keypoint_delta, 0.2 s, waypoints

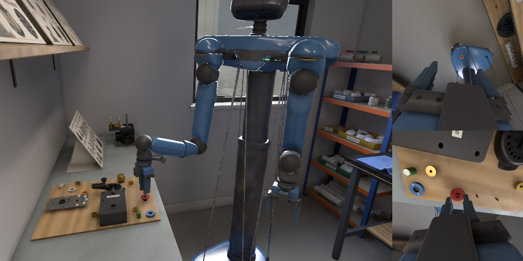R -211 614 1034, 0 100 0, -62 0 79, 27. L 359 601 860, 0 100 0, -89 0 45, 94. Base. Camera 1541, 1 30 95, 100 -4 0

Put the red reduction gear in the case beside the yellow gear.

R500512500 L500500500 B500500500
